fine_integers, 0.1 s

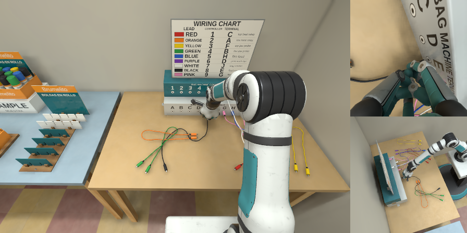R 691 -3 879, 33 -4 -94, 18 -98 10, 12, tips 0 24 106, 9 -6 145, 4 9 145, 4 -7 126, 22 9 80. Base. Head 0 45. Camera 24 187 1557, 71 0 -71, 0 -100 0
69072,-259,87872,30142,3015,5015,1217,0,2406,10616,851,-574,14516,406,905,14521,411,-717,12620,2245,924,8021,0,0,0,11,7847

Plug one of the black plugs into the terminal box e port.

69094,-265,87855,30142,3016,5016,1749,0,2810,9837,465,-20,14215,409,273,14239,1008,-1413,11483,2008,678,9337,0,1,0,5,7852
